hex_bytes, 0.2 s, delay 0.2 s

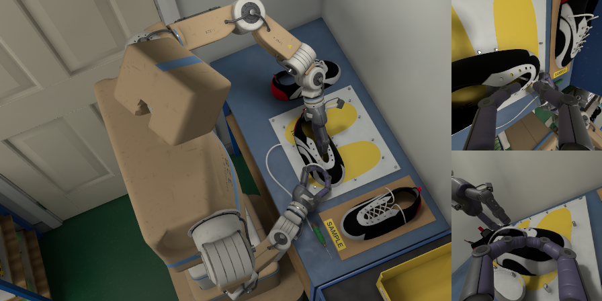R 109 1600 651, 56 6 83, 65 59 -48, 0, tips 0 -8 131, 0 5 132. L 106 1567 716, 14 82 -56, 26 -57 -78, 20, tips 0 18 146, 0 -18 146. Base. Camera 1660, -11 90 41, 99 12 0

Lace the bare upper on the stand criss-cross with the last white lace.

7FA8007FD800800800FFF8008008008008008008007E284E79881A792D7F800800800800800800800800800
